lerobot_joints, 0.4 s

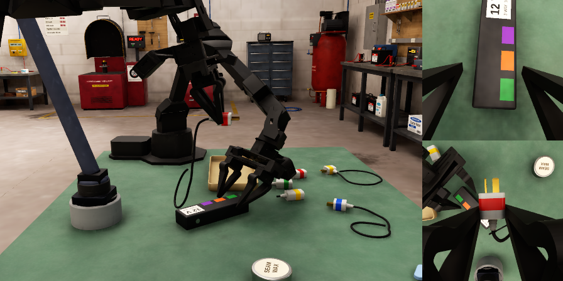R joints 73 19 67 -15 89 -107, 252 -36 219, 27 1 -96, -1 -100 -1, 24. L joints 48 31 92 43 67 66, 270 51 32, -48 -39 -78, -64 77 0, 66. Camera 318 -714 344, -11 96 -24, 99 11 -2
{"right_j1.pos": 72.5, "right_j2.pos": 19.1, "right_j3.pos": 66.5, "right_j4.pos": -15.1, "right_j5.pos": 89.1, "right_j6.pos": -107.2, "right_grip.pos": 36, "left_j1.pos": 47.7, "left_j2.pos": 31.1, "left_j3.pos": 91.8, "left_j4.pos": 42.7, "left_j5.pos": 66.6, "left_j6.pos": 66.2, "left_grip.pos": 100}

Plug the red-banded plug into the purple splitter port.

{"right_j1.pos": 72.5, "right_j2.pos": 19.1, "right_j3.pos": 66.5, "right_j4.pos": -15.1, "right_j5.pos": 89.1, "right_j6.pos": -107.2, "right_grip.pos": 21, "left_j1.pos": 48.3, "left_j2.pos": 32.3, "left_j3.pos": 92.1, "left_j4.pos": 43.0, "left_j5.pos": 65.5, "left_j6.pos": 65.7, "left_grip.pos": 75}
